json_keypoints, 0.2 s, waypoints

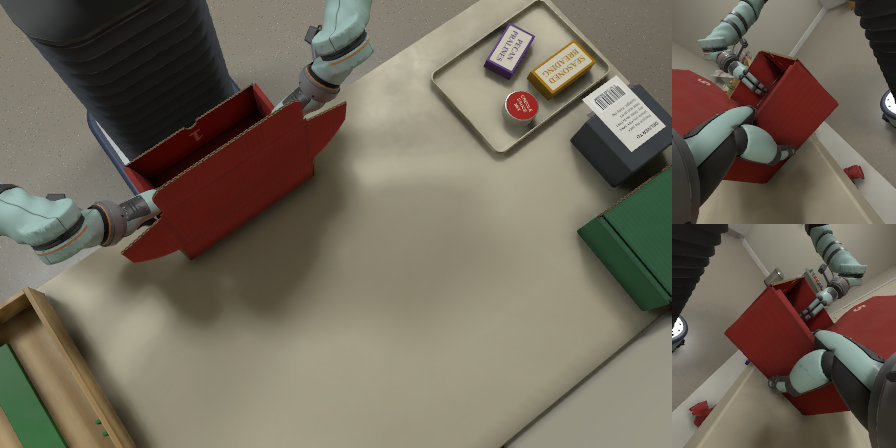R 468 -140 17, 9 13 -99, -1 99 13, 15, tips 12 28 105, 18 54 104, 3 55 104. L 467 105 20, 9 -8 -99, 0 100 -8, 4, tips 12 -39 103, 17 -55 105, 3 -55 105. Base. Camera 863 -96 966, -23 17 -96, 59 81 1
{"right": {"points": [457.1, -155.4, 135.3, 468.0, -157.3, 14.5, 467.6, -122.8, 19.0], "thumb": [11.7, 27.6, 105.0], "index": [17.6, 54.5, 104.4], "middle": [3.5, 55.3, 104.2]}, "left": {"points": [457.1, 114.5, 138.7, 467.5, 117.2, 18.6, 467.4, 93.6, 20.4], "thumb": [12.3, -39.0, 103.3], "index": [16.6, -55.1, 104.7], "middle": [3.3, -55.4, 104.8]}, "base": [0.0, 0.0, 0.000]}

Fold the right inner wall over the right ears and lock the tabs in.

{"right": {"points": [457.0, -150.6, 124.3, 468.3, -149.5, 4.4, 468.1, -129.5, 6.3], "thumb": [13.8, 43.2, 100.2], "index": [17.6, 51.1, 103.3], "middle": [3.5, 55.9, 103.6]}, "left": {"points": [457.7, 115.9, 134.3, 468.4, 117.2, 14.4, 468.3, 96.8, 15.9], "thumb": [14.8, -61.3, 91.2], "index": [16.6, -40.2, 99.7], "middle": [3.7, -45.5, 100.9]}, "base": [-0.1, 0.0, 0.000]}
